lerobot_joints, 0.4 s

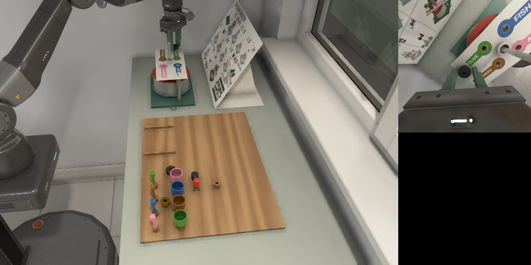R joints -47 64 31 0 85 89, 600 483 149, 0 0 -100, -67 -75 0, 37. Torso joints 458. Base. Camera 542 -761 773, 10 74 -66, 99 -12 0
{"j1.pos": -46.9, "j2.pos": 63.7, "j3.pos": 31.0, "j4.pos": 0.1, "j5.pos": 84.9, "j6.pos": 88.7, "grip.pos": 34, "t1.pos": 457.6, "forward.pos": 0.0, "left.pos": 0.0, "turn_left.pos": 0.0}

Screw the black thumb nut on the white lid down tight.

{"j1.pos": -46.9, "j2.pos": 63.8, "j3.pos": 30.8, "j4.pos": 0.2, "j5.pos": 85.3, "j6.pos": 32.8, "grip.pos": 34, "t1.pos": 457.6, "forward.pos": 0.0, "left.pos": 0.0, "turn_left.pos": 0.0}
